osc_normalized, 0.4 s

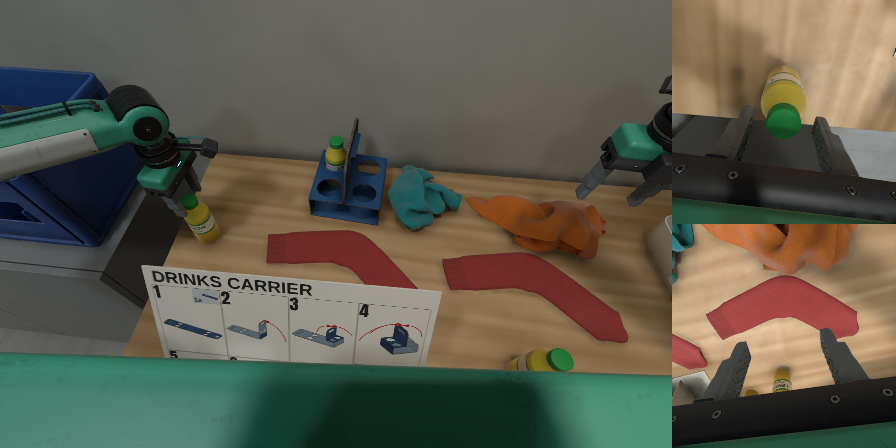R 478 -434 265, 0 0 -100, -16 -99 0, 70. L 537 324 146, 0 1 -100, -99 16 0, 58. Base. Camera 126 2 682, 56 2 -83, 3 -100 0

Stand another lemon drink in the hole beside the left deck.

[0.000, 0.000, 0.000, 0.000, 0.000, 0.000, -0.26, -0.005, -0.002, -0.047, 0.000, 0.000, 0.000, -0.05, 0.000, 0.000, 0.000]
